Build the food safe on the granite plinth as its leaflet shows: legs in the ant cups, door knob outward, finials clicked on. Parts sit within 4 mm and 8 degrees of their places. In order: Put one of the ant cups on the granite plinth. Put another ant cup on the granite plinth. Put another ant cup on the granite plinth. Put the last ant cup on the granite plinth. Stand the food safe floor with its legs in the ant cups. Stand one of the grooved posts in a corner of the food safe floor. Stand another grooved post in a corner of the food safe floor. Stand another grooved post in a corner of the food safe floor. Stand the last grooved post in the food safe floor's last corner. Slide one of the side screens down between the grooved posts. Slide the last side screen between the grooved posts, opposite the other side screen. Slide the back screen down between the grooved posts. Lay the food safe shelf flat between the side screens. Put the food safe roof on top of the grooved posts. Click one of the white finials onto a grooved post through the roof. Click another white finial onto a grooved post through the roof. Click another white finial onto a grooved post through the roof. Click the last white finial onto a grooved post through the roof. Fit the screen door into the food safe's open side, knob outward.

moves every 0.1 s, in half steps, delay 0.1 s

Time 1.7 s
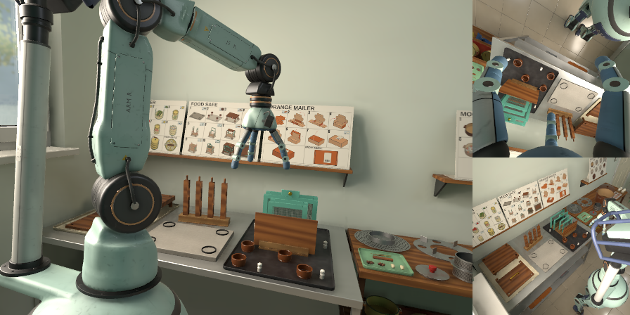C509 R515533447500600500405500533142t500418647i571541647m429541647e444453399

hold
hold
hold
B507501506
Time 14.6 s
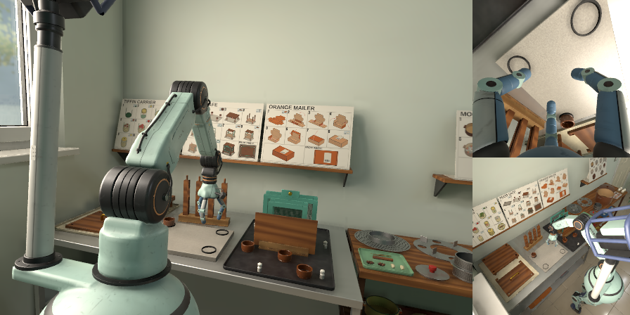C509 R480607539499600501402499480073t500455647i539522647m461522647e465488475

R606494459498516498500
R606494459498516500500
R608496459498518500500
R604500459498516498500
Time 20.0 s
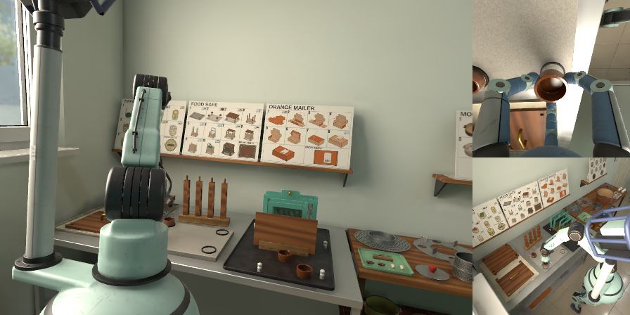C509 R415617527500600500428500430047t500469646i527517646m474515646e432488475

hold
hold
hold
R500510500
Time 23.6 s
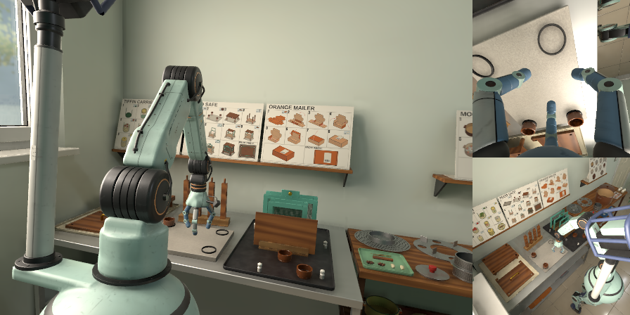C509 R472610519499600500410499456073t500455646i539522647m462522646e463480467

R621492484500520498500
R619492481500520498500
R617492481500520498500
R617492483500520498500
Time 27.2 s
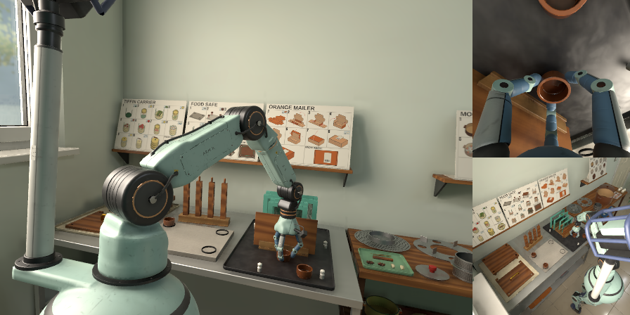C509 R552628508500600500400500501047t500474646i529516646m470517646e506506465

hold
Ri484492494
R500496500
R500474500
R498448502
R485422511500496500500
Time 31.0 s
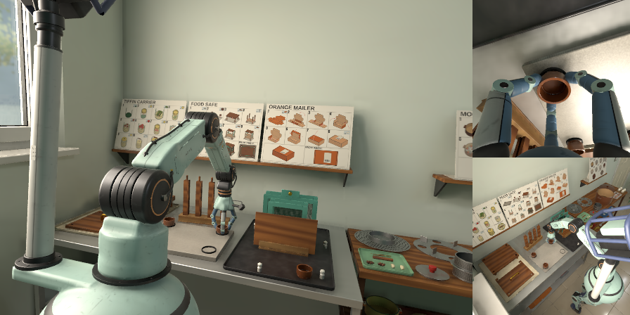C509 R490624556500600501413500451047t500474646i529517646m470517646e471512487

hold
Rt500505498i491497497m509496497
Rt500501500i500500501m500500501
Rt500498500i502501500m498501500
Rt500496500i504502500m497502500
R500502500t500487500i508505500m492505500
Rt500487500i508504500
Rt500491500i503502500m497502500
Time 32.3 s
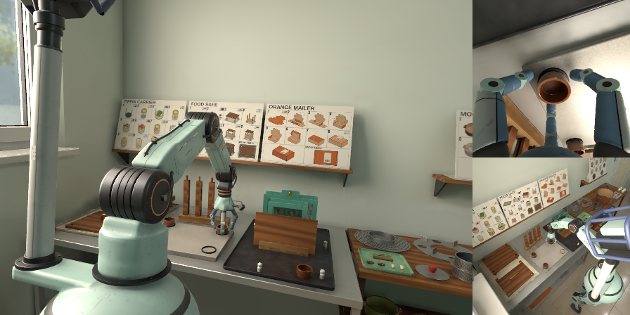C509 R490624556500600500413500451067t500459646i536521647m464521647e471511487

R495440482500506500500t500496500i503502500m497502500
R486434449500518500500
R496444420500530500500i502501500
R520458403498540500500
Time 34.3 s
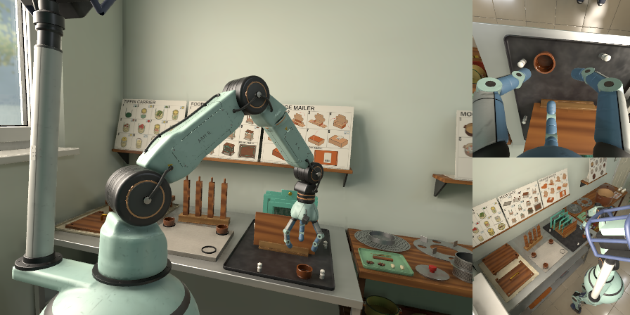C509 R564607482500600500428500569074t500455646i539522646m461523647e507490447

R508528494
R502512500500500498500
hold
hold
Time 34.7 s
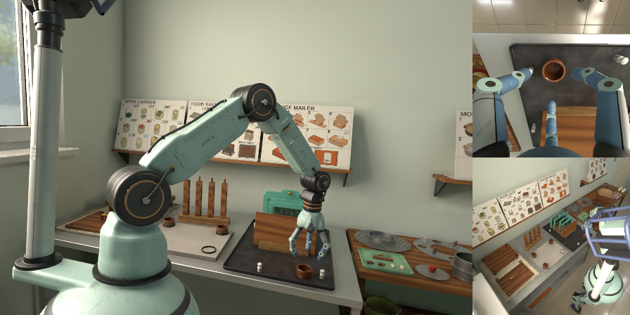C509 R566612480500600500430500571074t500455646i539522646m461523647e509492448

R500500500
R498514500t500502500i497498500m503498500
R494536502t500507500i492495499m508495499
R494550504t500505500i496498500m504497500
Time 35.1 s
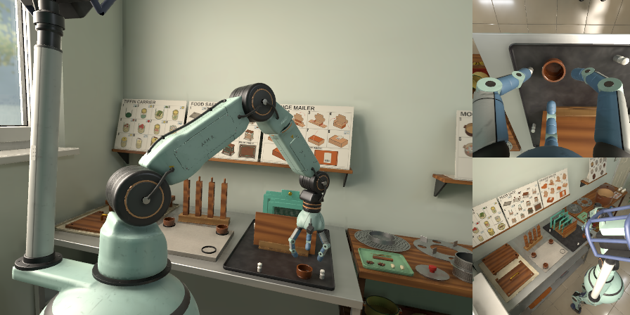C509 R565614480500600500429500571072t500456646i538522646m462522647e510494448

R494552502t500501500i499500500m501499500
R498546502t500505499i494497499m506496499
R498542500t500501500i500500501m501500500
R498530500t500504500i496498500m504498500
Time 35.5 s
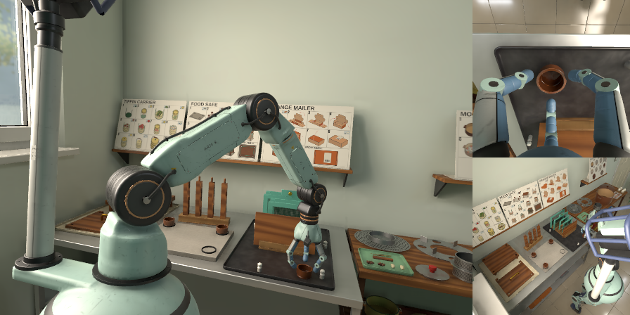C509 R564625481500600500429500571059t500461646i532519646m468518646e513501451

R500514500t500504501i497498501m503498501
hold
Rt500505500i496497500m504498500
Rt500500499i500499500m505498500
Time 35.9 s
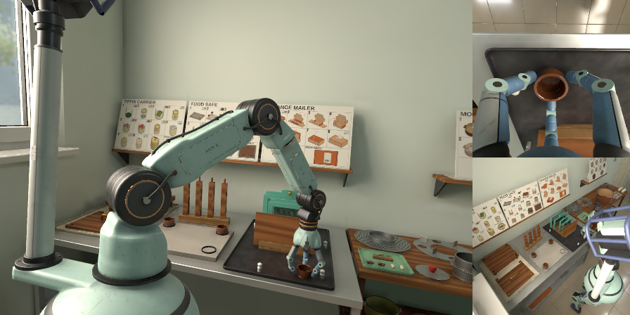C509 R564628481500600500429500571052t500465647i529517647m471516647e514502451

Rm502499500
Rt500506499i493496498m506496498
Rt500512497i485492495m511493495
Rt500516496i481490493m516490493
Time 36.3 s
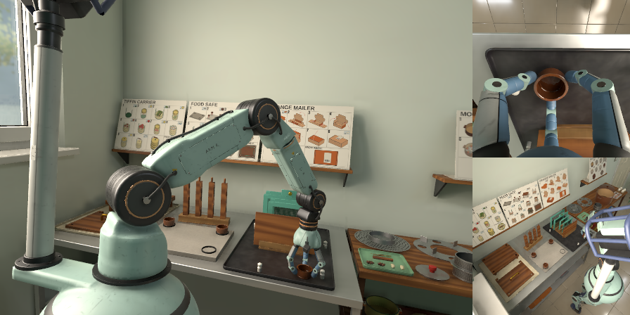C509 R564628481500600500429500571050t500466646i529516647m473516647e514502451

hold
hold
Ri483489493
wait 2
R500474500
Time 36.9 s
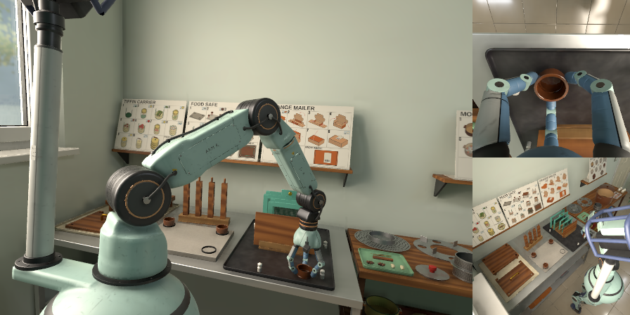C509 R564628481500600500429500571048t500467646i528517647m473515646e514502451

R496450502
R474446509500496500500
R447456520498492500500
R420470532498486500500
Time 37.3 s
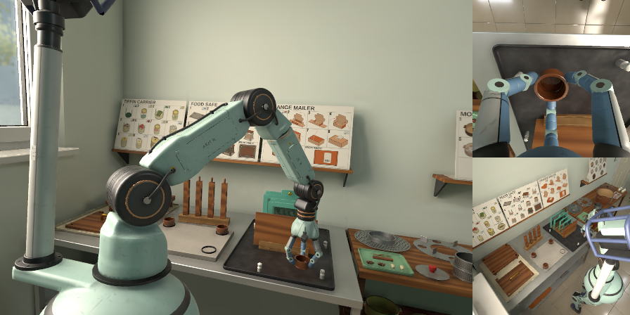C509 R558617483500600500427500569048t500467646i528517647m473515646e507493451

R400486539500482502500
R394494539500482502500
R392494539500482500500
R394494539500480502500
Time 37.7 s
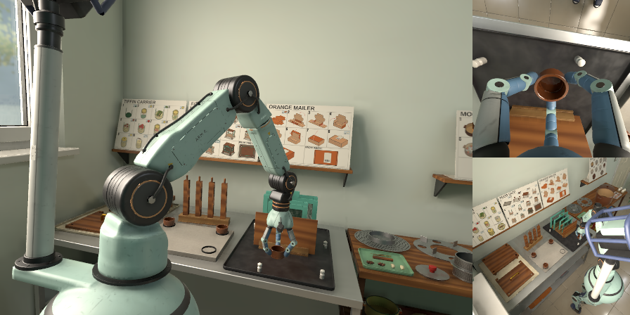C509 R536615491501600500419501558048t500467646i528517647m473515646e495485455

R392494541500480502500
R392496541500482502500
R392496539500482502500
R392496539500480502500
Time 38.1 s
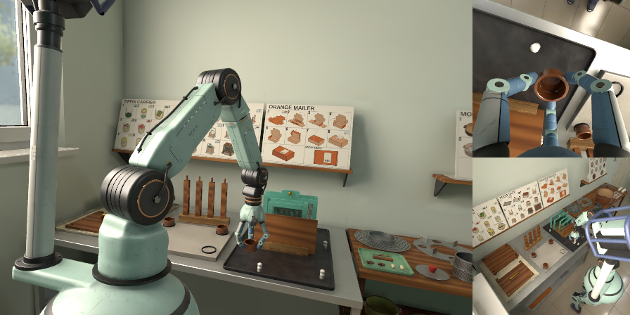C509 R512614500500600499411501546048t500467646i528517647m473515646e483481460

R392494541500480502500
R396494541500482502500
R396498539500482502500i483488493m516492494
R415504530502484502500
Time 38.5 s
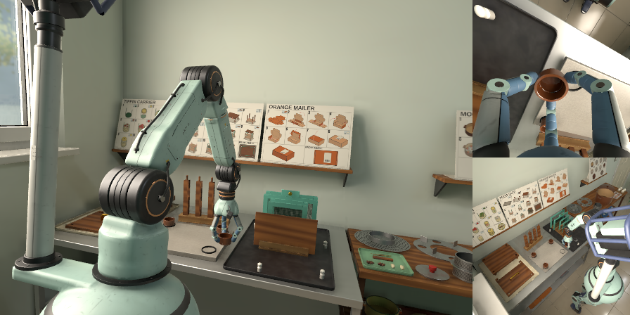C509 R488614509500600499405501532048t500467646i528517647m473515646e470479464

R437512523502488502500
R463522514
R486526505500498500500
R496516502
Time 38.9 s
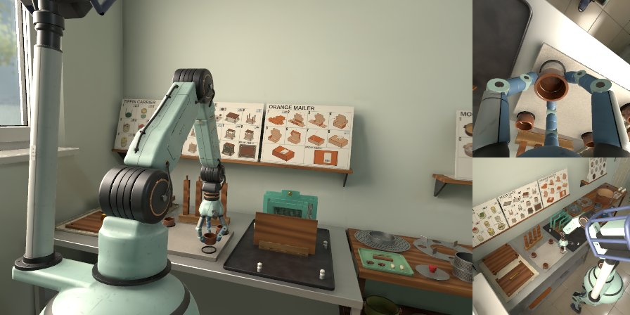C509 R479618512500600499404500527048t500467646i528516647m474516646e466482468

hold
hold
hold
R500514500
R498528498
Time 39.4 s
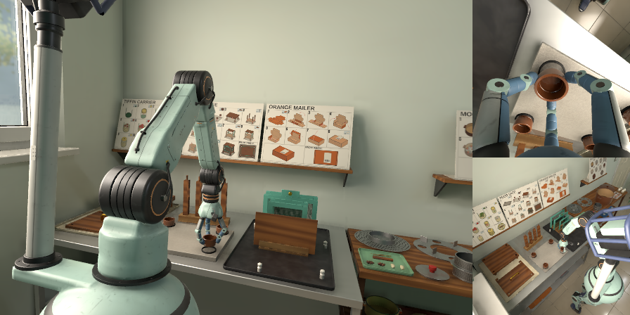C509 R479619512500600500404500527048t500467646i528516647m474516646e466483469

R498528498m515490494
R500520500
R500512500
hold
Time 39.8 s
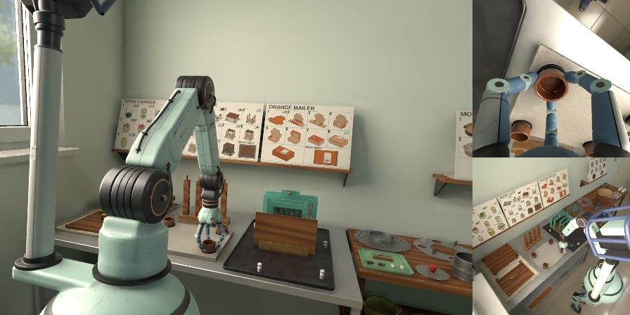C509 R478624512500600500404500527048t500467646i528516647m474515646e467486472

hold
R500502500t500507498i491494497m508495497
Rt500501500i499500500m501500500
Rt500498500i502501500m498501500
Rt500496500i503502500m496502500
Rt500492500i507504500m492504500
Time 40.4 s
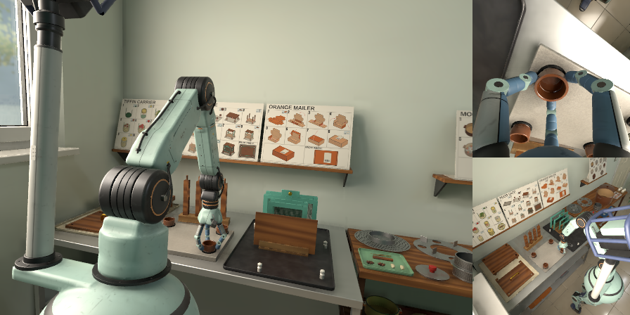C509 R478624512500600500404500527053t500465647i530517647m472517646e467486472

Rt500492500m492504500
Rt500496500i504502500m495503500
hold
Rt500501500
hold
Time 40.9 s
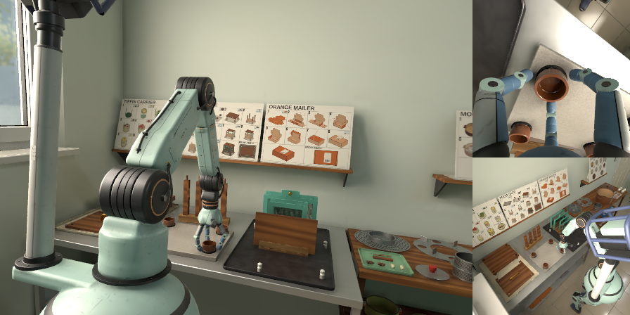C509 R478624512500600500404500527066t500458647i536520647m465520646e467486472

R500486500t500499500i502501500m498501500
R500464500
R500452500
R500456500t500499500
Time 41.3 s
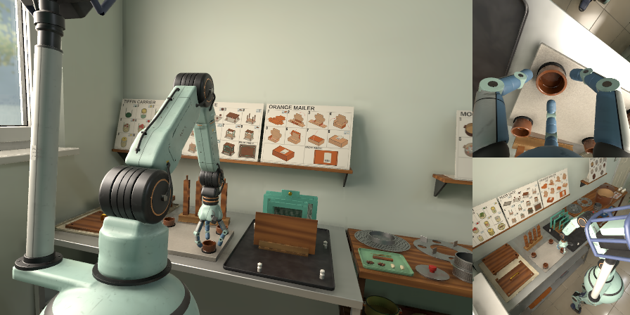C509 R478618512500600500404500527069t500458647i537521647m463521646e466482468

R500470500
R500486500
hold
hold
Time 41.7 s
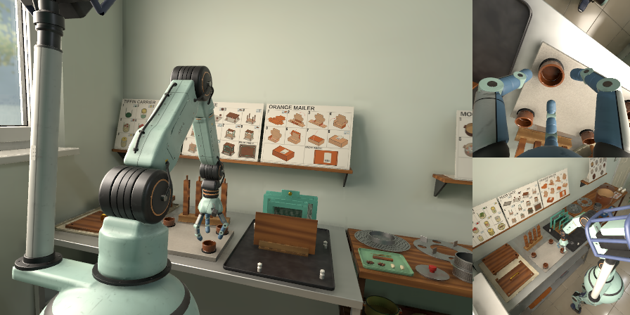C509 R478614512500600500404500527069t500457647i537521647m463521646e465479466

hold
B500501500
B500504500
B500508500
B501512500
B501516501
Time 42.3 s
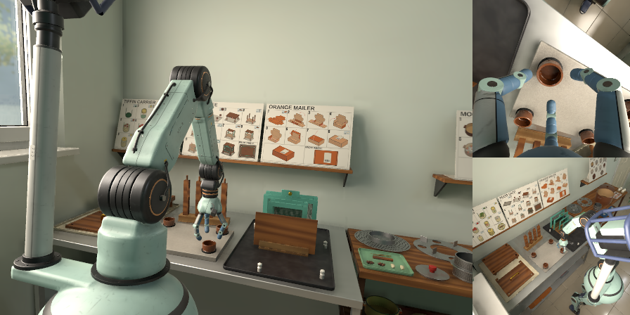C509 R476614513500600500404500527069t500457647i537521647m463521646e462479467

B501520501
B501523501
B501526501
B501528501
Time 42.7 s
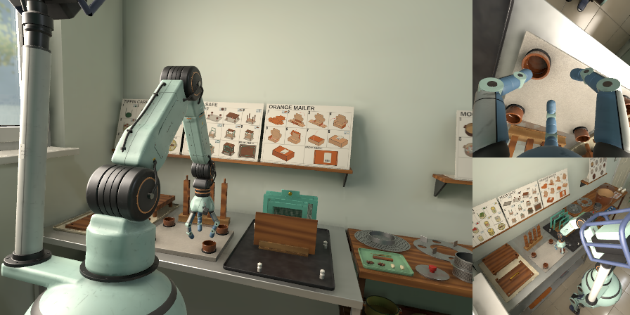C509 R467614516500600500404500526069t500457647i537521647m463521646e453479470

B502531501
B502533501
B502535501
B501536501
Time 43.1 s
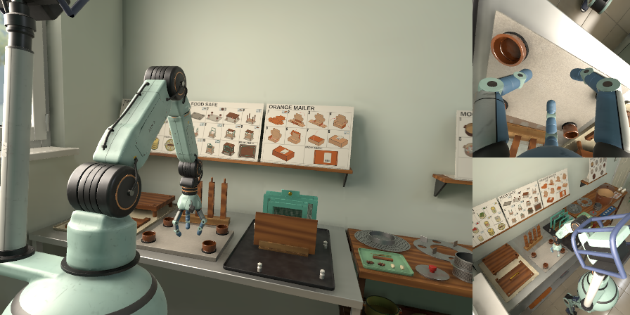C509 R453614520500600500403500526069t500457647i537521647m463521646e438479475

B501537501
B502537501
B502537501
B502537501
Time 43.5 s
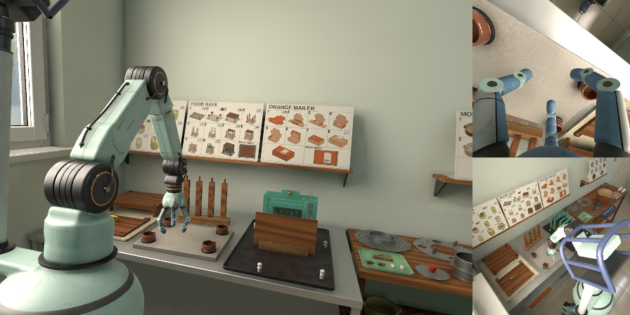C509 R437614525500600500403500526069t500457647i537521647m463521646e423479480

B502536501
B501534501
B501534501
B502531501
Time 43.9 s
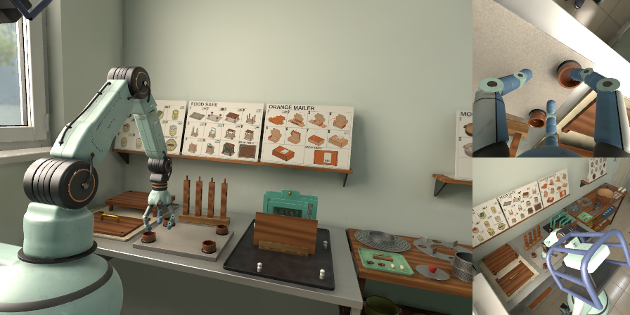C509 R422614530500600500403500526069t500457647i537521647m463521646e408479485

B502528501
B501524501
B501522500
B501518500
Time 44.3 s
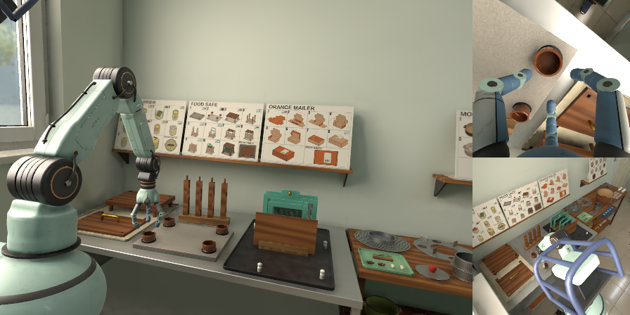C509 R410614534500600500403500525069t500457647i537521647m463521646e397479488

B501515501
B500511501
B500507500
hold
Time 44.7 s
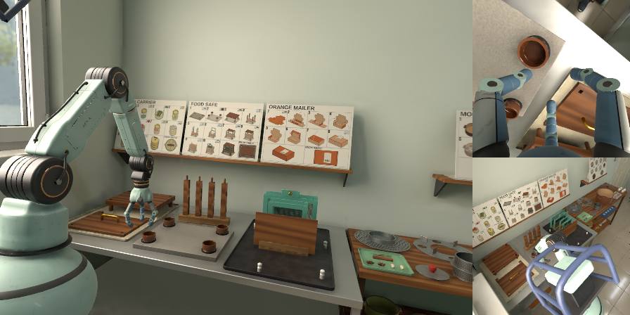C509 R404614536500600500403500525069t500457647i537521647m463521646e392479490

hold
hold
R483500517506518504500t500505500i495498500m504498500
R460498538514538507500
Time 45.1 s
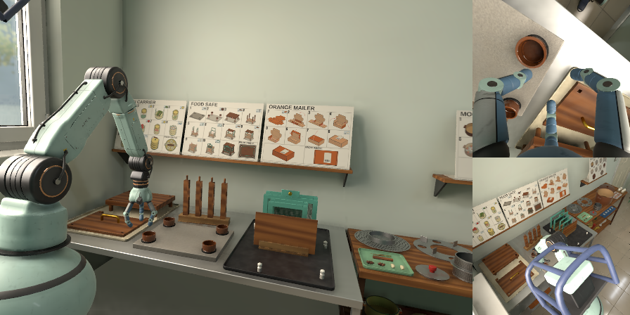C509 R404614536500600500404500527069t500457647i537521647m463521646e391479490

R445496554520552511500t500505500m504498500
R441496561521558515500t500505500i496497500m504498500
R439494569523562517500t500505500i496497500m504498500
R438490575525562517500i496497500m504498500
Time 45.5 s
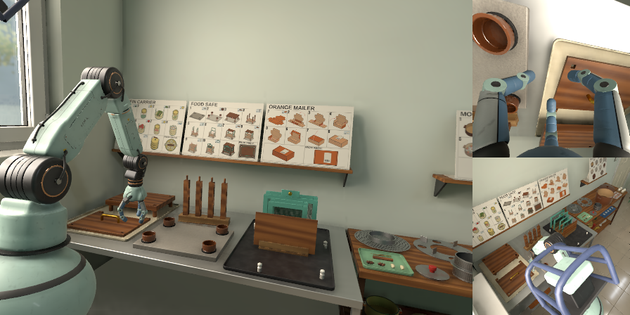C509 R392613549494599516423485561058t500464647i532519647m468519646e386480492

R436484585529558517500i497498499
R438480591533552514500t500507498i491495497m508495498
R440476595536542508500t500501500i499500500m501499500
R439468599538534502500i501501501
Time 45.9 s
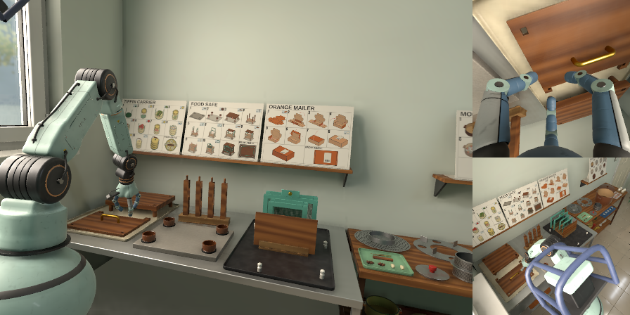C509 R378609569495591540456462581045t500470646i526515645m473516646e379482494

R441462597538536504500t500497501
R444458592538544510500
R457462572533550518500
R472472549525552521500
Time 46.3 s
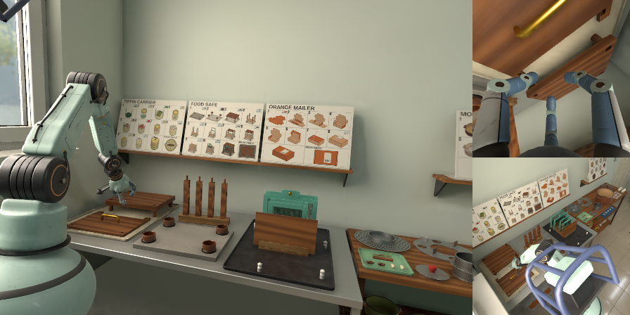C509 R366601589506578563485439577049t500468647i528516647m472516646e369485497

R485482531519542519500
R489488522513528515500
R496494510508514506500
R498498502502504502500
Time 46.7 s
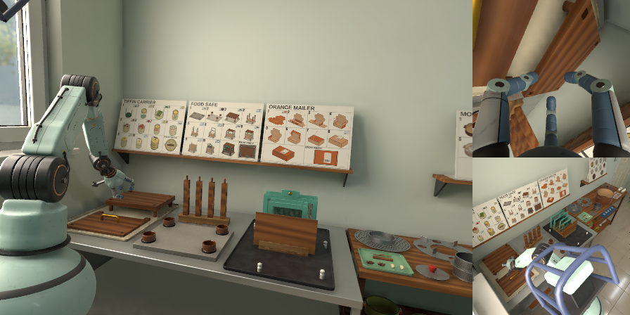C509 R363597595514571569514430570049t500467647i528516647m472516646e365486498

hold
hold
hold
R504524508510500496500
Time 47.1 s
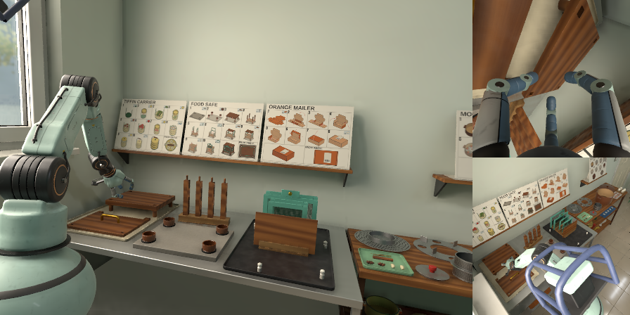C509 R363597595515571569515429569049t500467647i528516647m472516646e365486498

R503550514522500495500
R501568520530500493500
R501572524532500493500
R503568532532500493500
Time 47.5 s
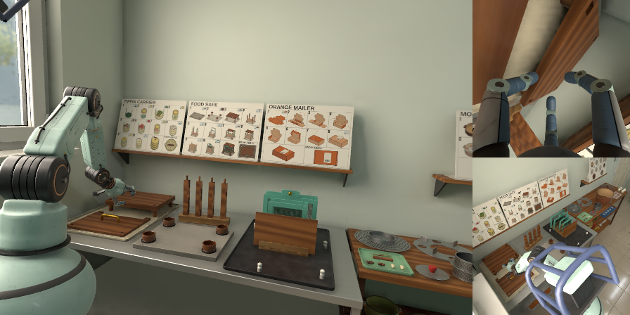C509 R364610600518556581512417554049t500467647i528516647m472516646e363500508

R506558542532500493500
R510538550528500493500
R512520555522498495500
R514508553518498495500
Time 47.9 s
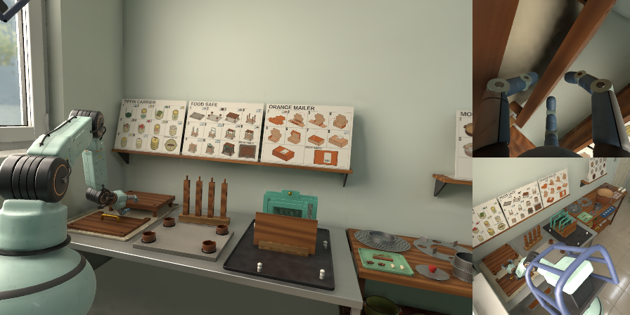C509 R365618611520538591508407537049t500467647i528516647m472516646e362518516

R512504547516500495500
R510504545516500497500
R510504543516500497500
R510502539514500497500
